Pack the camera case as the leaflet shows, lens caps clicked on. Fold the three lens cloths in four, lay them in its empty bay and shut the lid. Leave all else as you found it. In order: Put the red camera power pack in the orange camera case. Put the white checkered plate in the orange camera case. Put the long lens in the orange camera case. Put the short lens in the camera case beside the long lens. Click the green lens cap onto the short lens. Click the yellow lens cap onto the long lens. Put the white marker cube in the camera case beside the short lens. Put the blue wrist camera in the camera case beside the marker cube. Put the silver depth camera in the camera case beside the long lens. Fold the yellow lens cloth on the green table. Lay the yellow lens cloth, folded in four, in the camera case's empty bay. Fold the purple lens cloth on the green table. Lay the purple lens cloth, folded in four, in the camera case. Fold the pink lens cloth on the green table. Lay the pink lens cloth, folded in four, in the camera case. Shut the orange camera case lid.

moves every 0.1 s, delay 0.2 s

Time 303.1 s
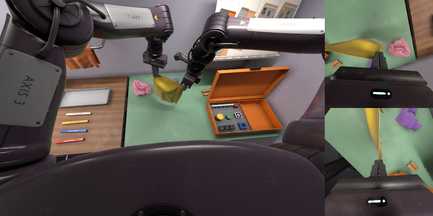C562 R527616341487599507548500588002e598530300 L488615362496600492408500540002e453523302 E494562

hold
R499509494 L495507496
R496517489 L493515492e490512505
R495520487 L491518490
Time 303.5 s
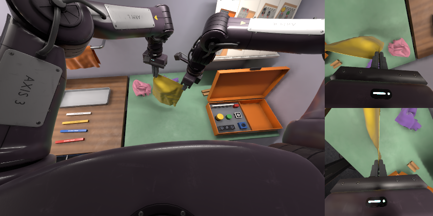C562 R527616341487599507549500587002e598530300 L488615362496600493408499540002e453523302 E494562

R494520487 L490518490
R493520485500499500500 L490518487
R492519482 L489517484501500500500
R491518480e494506506 L488516483
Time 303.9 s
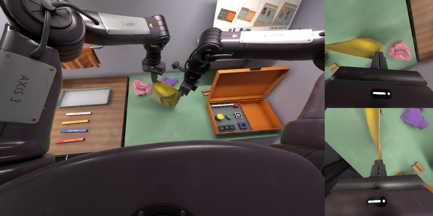C562 R525625336487599507549500587002e598533302 L486624358496600492408500540002e448527304 E494562

R491518480 L486517483
R491519481 L487518483
R491519481 L487518483
R491519480 L487517484
